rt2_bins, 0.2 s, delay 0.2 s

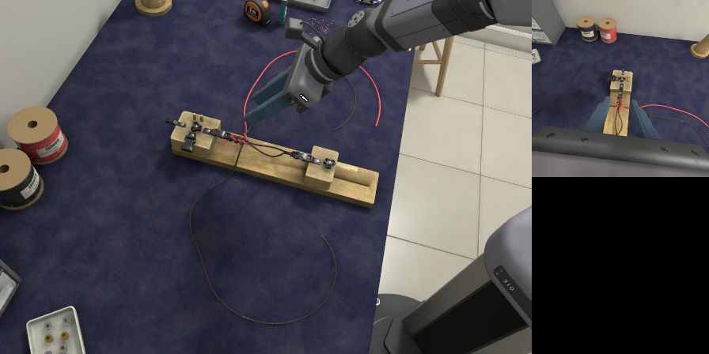R 298 -518 165, 45 -38 -81, -70 -71 -6, 46. Camera 612 -29 853, -31 -43 -85, -87 49 7

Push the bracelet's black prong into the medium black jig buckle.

1 128 128 128 128 128 128 163
